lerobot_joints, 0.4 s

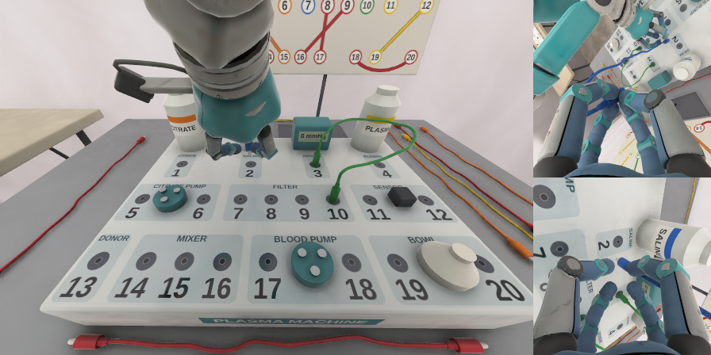R joints 116 11 -109 111 -117 67 1, 392 29 925, 60 1 -80, 56 -71 41, 23, tips 0 -20 121, 17 0 120, 0 16 120, -17 0 120. L joints 113 36 -81 46 -31 108 138, 474 81 1247, -43 -43 -79, -11 89 -43, 6, tips 0 5 122, 14 0 121, 0 -14 122, -5 0 123. Torso joints 451. Base. Head 0 41. Camera 161 0 1052, 75 0 -66, 0 -100 0
{"right_j1.pos": 116.4, "right_j2.pos": 10.6, "right_j3.pos": -108.9, "right_j4.pos": 111.5, "right_j5.pos": -116.7, "right_j6.pos": 67.4, "right_j7.pos": 0.7, "right_grip.pos": 18, "right_thumb_x.pos": 0.0, "right_thumb_y.pos": -20.0, "right_thumb_z.pos": 120.9, "right_index_x.pos": 16.6, "right_index_y.pos": 0.0, "right_index_z.pos": 119.9, "right_middle_x.pos": 0.0, "right_middle_y.pos": 16.5, "right_middle_z.pos": 119.8, "right_ring_x.pos": -17.3, "right_ring_y.pos": 0.0, "right_ring_z.pos": 119.8, "left_j1.pos": 112.6, "left_j2.pos": 36.3, "left_j3.pos": -80.9, "left_j4.pos": 46.0, "left_j5.pos": -30.8, "left_j6.pos": 108.5, "left_j7.pos": 137.7, "left_grip.pos": 4, "left_thumb_x.pos": 0.0, "left_thumb_y.pos": 5.0, "left_thumb_z.pos": 121.7, "left_index_x.pos": 14.3, "left_index_y.pos": 0.0, "left_index_z.pos": 121.5, "left_middle_x.pos": 0.0, "left_middle_y.pos": -14.0, "left_middle_z.pos": 121.7, "left_ring_x.pos": -5.1, "left_ring_y.pos": 0.0, "left_ring_z.pos": 122.7, "t1.pos": 451.3, "forward.pos": 0.0, "left.pos": 0.0, "turn_left.pos": 0.0, "pan.pos": 0.1, "tilt.pos": 41.0}

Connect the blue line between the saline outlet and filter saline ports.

{"right_j1.pos": 114.6, "right_j2.pos": 10.7, "right_j3.pos": -110.4, "right_j4.pos": 108.7, "right_j5.pos": -117.9, "right_j6.pos": 65.8, "right_j7.pos": -1.2, "right_grip.pos": 26, "right_thumb_x.pos": 0.0, "right_thumb_y.pos": -23.5, "right_thumb_z.pos": 123.6, "right_index_x.pos": 23.3, "right_index_y.pos": 0.0, "right_index_z.pos": 123.3, "right_middle_x.pos": 0.0, "right_middle_y.pos": 23.2, "right_middle_z.pos": 123.1, "right_ring_x.pos": -23.0, "right_ring_y.pos": 0.0, "right_ring_z.pos": 123.4, "left_j1.pos": 112.6, "left_j2.pos": 36.3, "left_j3.pos": -80.9, "left_j4.pos": 46.0, "left_j5.pos": -30.8, "left_j6.pos": 108.5, "left_j7.pos": 137.7, "left_grip.pos": 0, "left_thumb_x.pos": 0.0, "left_thumb_y.pos": -6.9, "left_thumb_z.pos": 114.0, "left_index_x.pos": -1.8, "left_index_y.pos": 0.0, "left_index_z.pos": 112.4, "left_middle_x.pos": 1.0, "left_middle_y.pos": 1.9, "left_middle_z.pos": 112.5, "left_ring_x.pos": 15.4, "left_ring_y.pos": 0.0, "left_ring_z.pos": 108.2, "t1.pos": 451.5, "forward.pos": -0.2, "left.pos": 0.0, "turn_left.pos": 0.0, "pan.pos": 0.0, "tilt.pos": 41.0}
